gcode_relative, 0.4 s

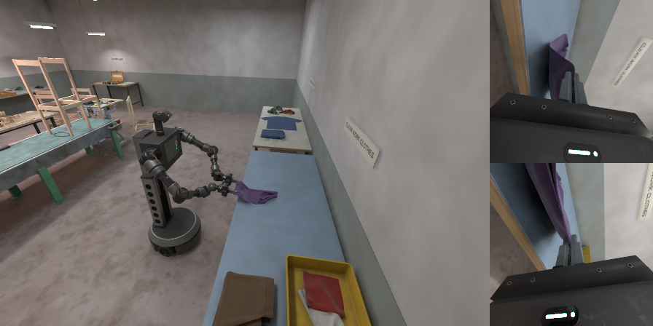R 732 -135 84, 99 0 -12, 12 0 99, 2. L 727 17 85, 99 -6 -12, 12 0 99, 2. Base. Camera 1011 -1486 1180, -13 85 -50, 99 16 2

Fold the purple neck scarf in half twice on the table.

T1 G91 G1 X3.7 Y-0.9 Z42.7 A0.0 B2.5 C0.1 S0.0
T2 G91 G1 X7.0 Y1.6 Z42.0 A-0.4 B2.8 C-0.7 S0.0
